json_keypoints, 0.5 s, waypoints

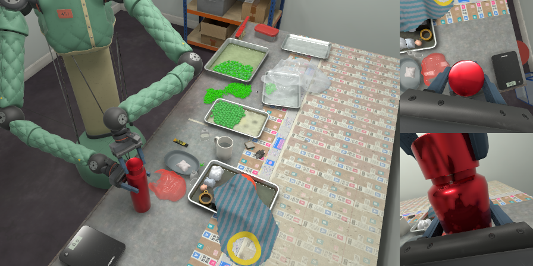R 954 103 193, 70 72 -3, 72 -70 0, 81. L 939 88 287, 40 14 -91, 34 -94 0, 66. Camera 1830 33 1376, -65 24 -72, 33 94 1
{"right": {"points": [870.3, 16.6, 197.0, 917.7, 137.7, 192.8, 989.9, 67.7, 192.9]}, "left": {"points": [891.3, 70.8, 396.1, 953.8, 47.5, 287.5, 924.5, 128.7, 287.5]}}

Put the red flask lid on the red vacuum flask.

{"right": {"points": [870.6, 16.1, 197.7, 921.6, 133.7, 193.3, 986.5, 70.9, 193.3]}, "left": {"points": [888.4, 81.1, 392.1, 944.1, 50.9, 283.3, 932.9, 126.5, 283.4]}}
